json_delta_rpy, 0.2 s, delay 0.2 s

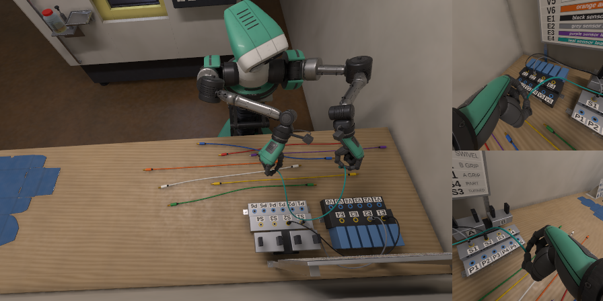R 641 30 216, 30 21 -93, 57 -82 0, 0, tips 17 39 107, 20 52 109, 6 46 63, -10 43 55, -22 43 50. L 637 283 219, 31 -22 -93, -56 -83 1, 0, tips 17 -45 106, 18 -58 108, 6 -45 63, -10 -43 56, -22 -42 51. Base. Camera 929 -135 1003, -45 -2 -89, 4 100 -5

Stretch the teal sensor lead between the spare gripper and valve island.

{"base": {"forward": 0.4, "left": 8.3, "turn_left": 0.0}}
